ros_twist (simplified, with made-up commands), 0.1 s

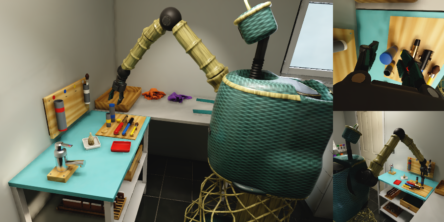R 806 -481 175, 31 -9 -95, -92 22 -32, 60. Base. Camera 380 900 731, 3 -91 -40, -100 -7 7

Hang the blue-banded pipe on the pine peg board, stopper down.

twist: {linear: {x: -0.032, y: -0.015, z: 0.009}, angular: {x: 0.18, y: -0.63, z: -0.13}}
gripper: {position: 0.060}
cmd_vel: {linear: {x: 0.000, y: 0.000}, angular: {z: 0.00}}
